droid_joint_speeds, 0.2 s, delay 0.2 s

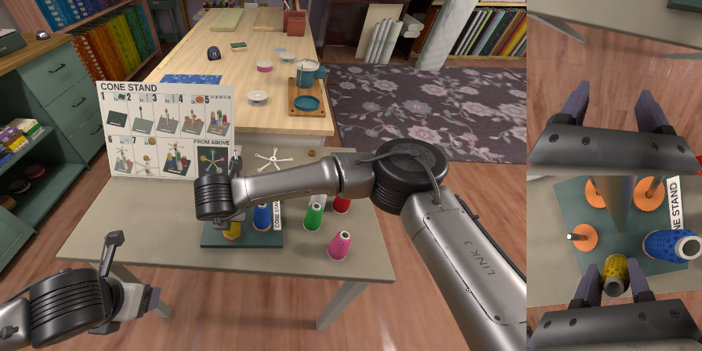R joints 92 20 -100 96 -113 85 -77, 576 -62 107, 38 -16 -91, -41 -91 0, 38. L joints 98 47 -110 127 69 -66 61, 455 165 99, 30 -12 -95, -41 -91 -1, 66. Torso joints 576. Base. Head -20 47. Camera 235 -27 605, 64 -23 -73, -34 -94 0

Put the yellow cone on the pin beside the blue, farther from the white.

[0.00, 0.00, 0.00, 0.00, 0.00, 0.00, 0.00, 0.40, 0.00, 0.00, 0.00, 0.00, 0.00, 0.00, 0.00, 0.29, 0.000, 0.000, 0.000, 0.00, 0.00, 0.00]
